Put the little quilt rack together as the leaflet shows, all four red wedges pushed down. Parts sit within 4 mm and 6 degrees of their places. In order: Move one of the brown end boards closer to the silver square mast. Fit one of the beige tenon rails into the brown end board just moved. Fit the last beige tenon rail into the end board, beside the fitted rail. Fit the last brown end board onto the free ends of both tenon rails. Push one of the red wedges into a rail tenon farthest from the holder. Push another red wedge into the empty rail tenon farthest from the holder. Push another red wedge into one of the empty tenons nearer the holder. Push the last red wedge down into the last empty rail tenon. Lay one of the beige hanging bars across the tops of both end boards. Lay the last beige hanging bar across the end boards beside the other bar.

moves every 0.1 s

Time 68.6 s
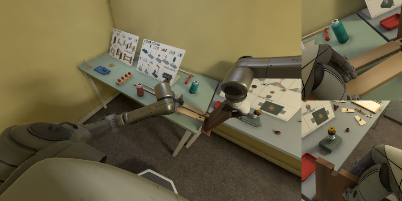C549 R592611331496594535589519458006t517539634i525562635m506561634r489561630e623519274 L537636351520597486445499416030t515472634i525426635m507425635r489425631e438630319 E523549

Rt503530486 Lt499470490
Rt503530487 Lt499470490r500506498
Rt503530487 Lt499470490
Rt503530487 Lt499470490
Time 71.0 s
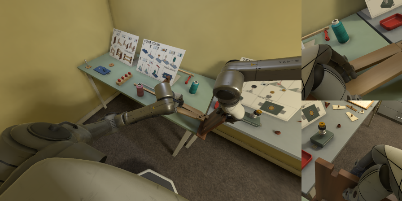C549 R583612325499594535586519453006t517539634i525562635m507561634r489561631e620519278 L537636351520597486445499416030t515472634i525426635m507425635r489425631e438630319 E523549

R495497501t503530487 Lt500470490
R497497499t503530487 Lt500470490r500505498
R498497498t503530487 Lt500470490
R498497497501500500500t503531487 Lt500470490
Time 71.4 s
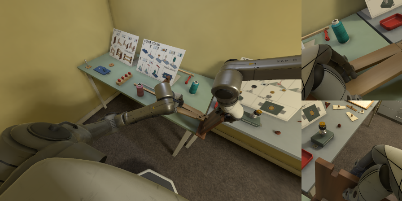C549 R582611325499594535586518453006t517539634i525562635m507561634r489561631e619519279 L537636351520597486445499416030t515472634i525426635m507425635r489425630e438630319 E523549

R497496498t503531487 Lt500470490r500504499
R495496501499501498500t503531487 Lt500470490
R493497504497503496500t503531486 Lt500470490
R489498507495504495500t503531486 Lt500470490
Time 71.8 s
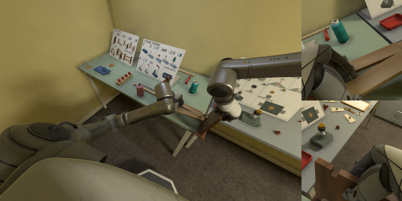C549 R580610326502594533586515451006t517539634i525562635m507561634r489561631e616519282 L537636351520597486445499416030t515472634i525426635m507425635r489425631e438630319 E523549

R488498509495504495500t503531486 Lt500470490
R491498506t503531486 Lt500470490
Rt503531486 Lt500470490
Rt503531486 Lt500470490
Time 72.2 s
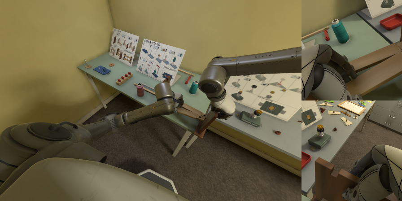C549 R577610328508595529584509447006t517539634i525562635m507561634r489561631e611520287 L537636351520597486445499416030t515472634i525426635m507425635r489425631e438630319 E523549

Rt503531486 Lt500470490
Rt503531486 Lt500470490i497517495
Rt503531486 Lt500470490
R501498500t503531486 L500500499501500500500t500470490
R503498501500499499500t503531486 L501502498502500502500t500470490i499517495
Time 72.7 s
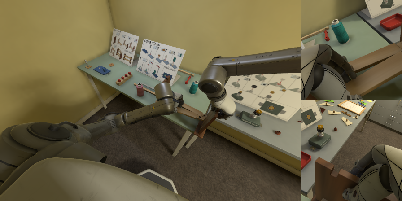C549 R577610328508595529584509447006t517539634i525562635m507561634r489561631e611520287 L537636351520597486445499416030t515472634i524426635m507425635r489425631e438630319 E523549

R504499502500497499500t503531486e499498500 L501504497503500504500t500470490
R505499503501497500500t503531486e500498499 L502505497503500505500t500470490
R505498504501497500500t503531486 L502505497503500504500t500470490
R505498503500497500500t503531486 L502505497502500504500t500470490
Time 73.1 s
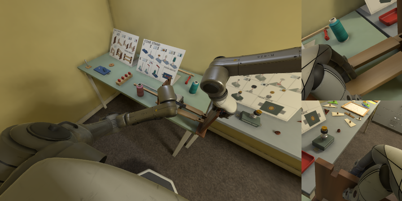C549 R579611330507595530586509450006t517539634i525562635m507561634r489561631e611519286 L538638350514598489445499416030t515472634i525426635m507425635r489425631e440630319 E523549

R505498503500497500500t503531486 L501503498502500503500t500470490
R505498503t503531486 L500501499t500470490
R503498502501498500500t503531486 Lt500470490
R501498500t503531486 L499499499t500470490
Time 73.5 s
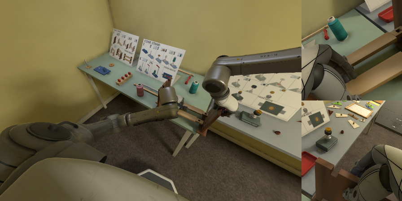C549 R582611332506595530588509453006t517539634i525562635m507561634r489561631e612519285 L538640350511599491445499416030t515472634i525426635m507425635r489425631e441630319 E523549

R500498499t503531486 Lt500470490
Rt503531486 Lt500470490
Rt503531486 Lt500470490
R500499500t503531486 L502499497t500470490
R501500502t503531486 L506499495t500470490
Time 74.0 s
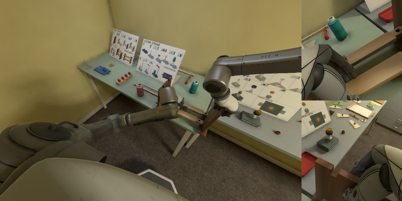C549 R582611332506595530588509454006t517539634i525562635m507561634r489561631e613519285 L539640350511599491445499416030t515472634i525426635m507425635r489425631e441630319 E523549

R501500502t503531486 L507498494t500470490
Rt503531486 Lt500470490
Rt503531486 L501499498t500470490
Rt503531486 L500499498t500470490m500508497
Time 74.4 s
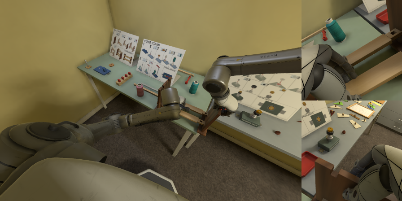C549 R582611333506595530588509454006t517539634i525562635m507561634r489561631e612519285 L540640348511599491445499416030t515472634i525426635m507425635r489425631e443630319 E523549

Rt503531486 L501499498t500470490
R499497498t503531486 Lt500470490
Rt503531486 Lt500470490
R499496498t503531486 Lt500470490m499508498
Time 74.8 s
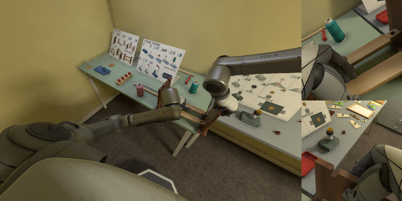C549 R582611333506595530588509454006t517539634i525562635m507561634r489561631e612519285 L541640348511599491445499416030t515472634i525426635m507425634r489425631e443630319 E523549

Rt503531486 L500499499t500470490
R499497498t503531486 L500499498t500470490
Rt503531486 L501499498t500470490
Rt503531486 L502498498t500470490
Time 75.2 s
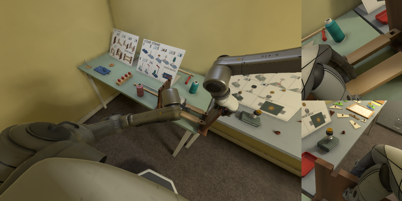C549 R582611333506595530588509454006t517539634i525562635m507561634r489561631e613519285 L541640348511599491445499416030t515472634i525426635m506425635r489425631e444630319 E523549

Rt503531486 L503498497t500470490
R499499499t503531486 L503499497t500470490
Rt503531486r500497499 L502499497t500470490
Rt503531486 Lt500470490
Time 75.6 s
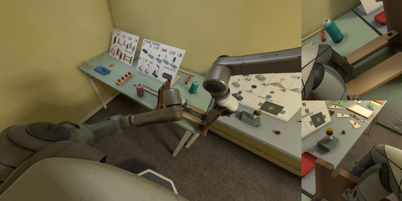C549 R582611333506595530588509454006t517539634i525562635m507561634r489561631e612519285 L543640347511599491445499416030t515472634i525426635m506425635r489425631e445630319 E523549

Rt503531486 Lt500470490
Rt503531486 Lt500470490
Rt503531486 Lt499470490
R498498500499501500500t503531486 Lt499470490
R495498502499502499500t503531486 L498499500t499470490
R491498504499503498500t503531486 L496499501500501500500t499470490
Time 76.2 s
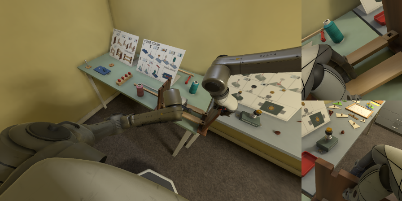C549 R581611333507595529588508453006t517539634i525562635m507561634r489561631e611519286 L543640347511599491445499416030t515472634i525426635m506425635r489425631e445630319 E523549

R487498505499503498500t503531486 L494499502t499470490
R486498506500502498500t503531486 L493498502t499470490
R486498506t503531486 L493498503t499470490
R487498505t503531486 L494499503500501500500t499470489
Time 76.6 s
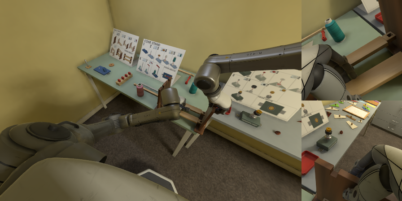C549 R577611335510595528587506450006t517539634i525562635m507561634r489561631e606520291 L541640348511599491444499417030t515472634i525426635m506425635r489425631e443630319 E523549

R488498505t503531486 L494499502t499470489
R490500504t503531486m499489494 L495499501t499470490
R493501502t503531486 L496500501501500501500t499470490
R496503501t502516494i499492497m500494497r500499499 L498501500501500502500t499485496i499508498m500504499r500502500
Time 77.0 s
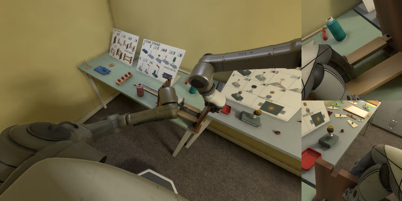C549 R573611338510595528587506450006t517539634i525562635m506561634r489561631e603521294 L538640349510599491444499417030t515472634i525426635m506425635r489425631e441630319 E523549

R498502500t500499500i500499500m501500500r500500501 Lt500500499i500501500m500501500r500500501
R499501499i500501500r500501500 Lt500501500i500499500m500499500r500499500
Rm500501500
Rt500501500i500501500m499501500r500501499 Lt500499500i500499500m500499500r500499499
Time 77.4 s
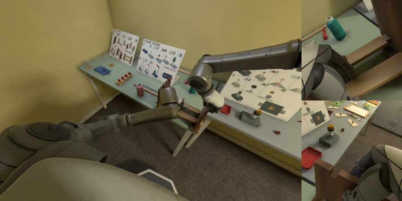C549 R572612338510595528587506450010t516536635i525563635m507562635r489561631e602522294 L538641350509599492444498417034t514475634i525424635m506424635r489424631e441630319 E523549

Rt500500499i500501500m499501500r500502500 Lt500500499i500499500m500499500r500498500
Rt499496500i500505500m500505500r500505500 Lt499504500i500495500m500495500r500495500
Rt499491499i500510500m500510500r500508501 Lt499507500i500494500m500494500r500495500
Rt499493500r500507501 Lt499505500m500496500r500497500
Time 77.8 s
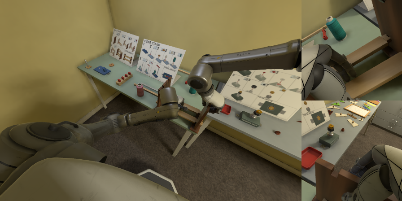C549 R572612338510595528587506450019t516533634i525568635m507568635r489567631e602522294 L538640350509599492444498417042t514478634i525419635m507419635r489420631e441630319 E523549

R499499499t500497500i500503500m500504500 Li500499500m500499500
Rr500502500 Lm500501500
R500494499m500499500 L500494499i500501500
R500485499 L500484499
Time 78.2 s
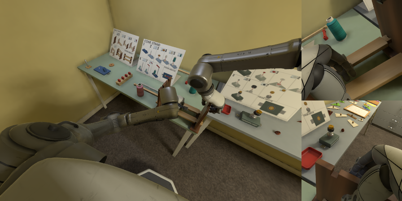C549 R572611338510595528587506450026t515530634i525571635m507572635r489571631e602522294 L538639349509599492444498417045t514480634i525418635m507419635r489419631e442630320 E523549

R500477499 L500475499r500499501e507490513
R499474498 L500471499
R500476499 L500472500
R500480499 L500477499
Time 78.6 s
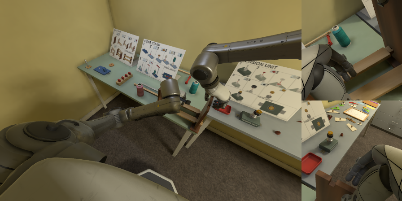C549 R572602338510595529587506450026t515530634i525571635m507572635r489571631e603516291 L538629350509599492444499417045t514480634i525419635m507419635r489418632e445626325 E523549

R500487499 L500486499
L500493499
hold
hold
hold
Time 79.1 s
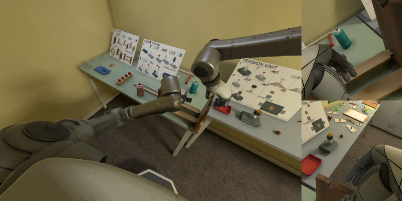C549 R572599338510595528587506450026t515530634i525571635m507572635r489571631e603514290 L538625349509599492444498417045t514480634i525419635m507419635r489418632e446624326 E523549

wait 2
Rt499496501i499506502m499496498r500499500
Rt497484502i497519503m499483485r499488492
Rt495472501i496532501m499478467r499475474
Rt495468498i495532497m500482456r501473451
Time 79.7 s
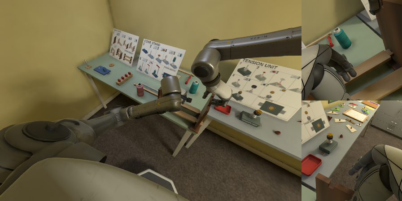C549 R572599338510595528587506450042t512514637i522591639m506554618r489557621e603514290 L538625349509599492444498417045t514480634i525419635m507419635r489418632e446624326 E523549

Rt496476497i494521496m501492467r500485454
Rt498487497m501500482r501499471
Rm501500492r501502488
Rm500500495
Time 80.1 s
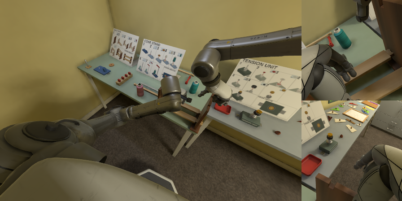C549 R572599338510595528587506450073t509491633i517612634m507548583r489543573e603514290 L538625349509599492444498417045t514480634i525419635m507419635r489418632e446624326 E523549

Rt500499500
Rm500500499
hold
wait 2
R510496499500498502500t501503501i500494501 L491488503502499500500
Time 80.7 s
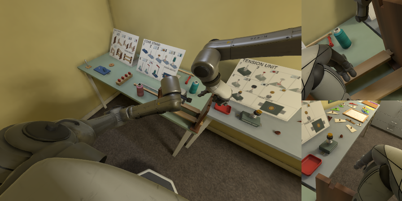C549 R572599338510595528587506450074t509490633i517612634m507547580r489543572e603514290 L538625349509599492444498417045t514480634i525419635m507419635r489418632e446624326 E523549

R520494499500494504500t501506501i500491501 L484476506505497498500
R525492499501487510500t502509501i500489501 L482468503511492493500
R525492498502481515500t502510500i500490500 L484464498518487489500
R526491497503477518500t502509500i500490500e547501448 L482460499523484487500
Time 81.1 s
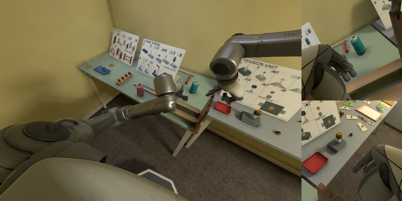C549 R579597338496596529591515462060t510498634i517601636m507547580r489543572e617513278 L533616352516599504451512414045t514480634i525419635m507419635r489418632e443624326 E523549

R527492497504476519500t502509500i500489500 L479458505524484485500
R527494498506476520500t502509500i500489500 L473461515522486485500e476499499
R526496498507476520500t502510500i500489500 L468466524519488486500e466498498
R525498496509476521500t502510500i500489500 L463473531515491487500e457497496
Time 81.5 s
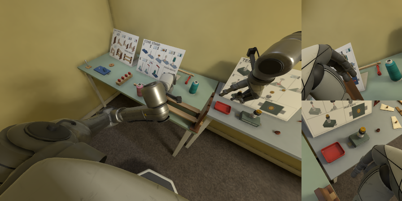C549 R590594338456586527589545501039t512511634i517585636m507547580r489543572e635518254 L521597359532584543479551416045t514480634i525419635m507419635r489418632e433624326 E523549

R523501495511477521500t502510500i500489500 L460480535511494489500e450497492
R522506494514479520500t501509500i499489500 L457484537508497491500e446494489
R519511493517480519500t501508500i499495500 L456488538505499492500e444490487
R513518491520482517500t501508500i499496500 L455490537501501493500e445486488
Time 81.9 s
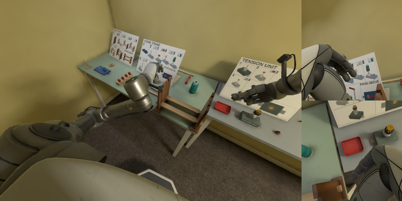C549 R598595336427565521567564537021t514522634i516573636m507547580r489543572e645530233 L505589375541574554491562422045t514480634i525419635m507419635r489418632e412621322 E523549

R507526489523484515500t499499500i500497500 L454489537499502494500e448481489
R498537488526487509500t500506499i501489498m500500499r500500498 L456486534498502495500e453476492
R490546488528491502500t500501500i500499500m500500501r500501500 L459483530497502496500
R482550489527495496500t501505500i500502500m500500501 L466483524497502498500
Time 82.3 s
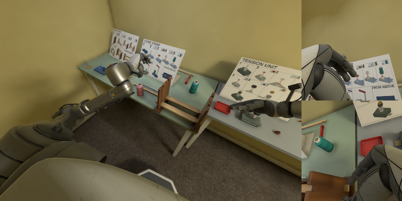C549 R598609331415548524549552570013t515527634i517566635m507547580r489543571e648549219 L488584389548572549492560420045t514480634i525419635m507419635r489418632e391611319 E523549

R478551491524497492500r500500501 L474485519498501499500
R476550495520499489500 L486490510499501499500
R475549498518500487500m500500499
R475546500515501487500e497509534
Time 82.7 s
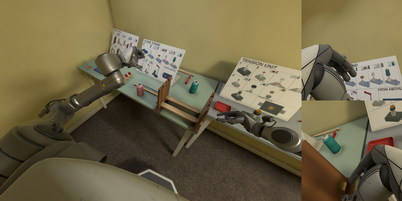C549 R590630330422551537552520583013t515530634i516570635m507547581r489543572e648564219 L481579395550573547491558419045t514480634i525419635m507419635r489418632e385605319 E523549

R480542502512501487500
R486535503508501489500
R490529503505501493500
R493523502
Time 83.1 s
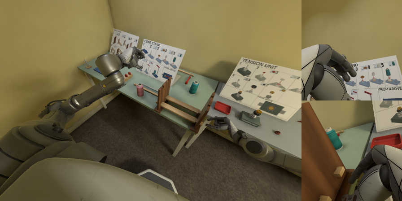C549 R584644331430557544554501584013t515530634i516571635m507547580r489543572e646571230 L481580394550573547491558419045t514480634i525419635m507419635r489418632e385605318 E523549

R494518503
R492510504
R490504506
R489500506
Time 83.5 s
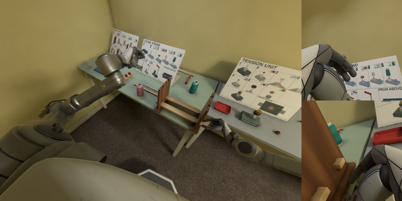C549 R581651333431557545555500584013t515530634i516571635m507547580r489543572e644576234 L481580394550573547491558419045t514480634i525419635m507419635r489418632e385605318 E523549

R488499506
R488498506
R489498506
R495499503i500501500
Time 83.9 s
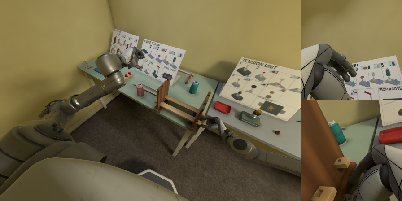C549 R576651336431557545555500584013t515530634i516571635m507547580r489543572e643576238 L481580394550573547491558419045t514480634i525419635m507419635r489418632e385605318 E523549

R501499499
R503499497
hold
hold
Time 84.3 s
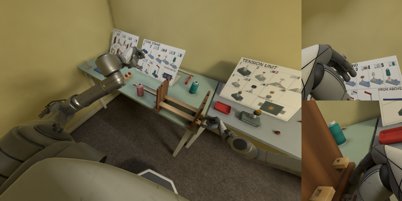C549 R577651336431557545555500584013t515530634i516571635m507547580r489543572e643576238 L481580394550573547491558419045t514480634i525419635m507419635r489418632e385605318 E523549

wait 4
R500499500
hold
hold
hold
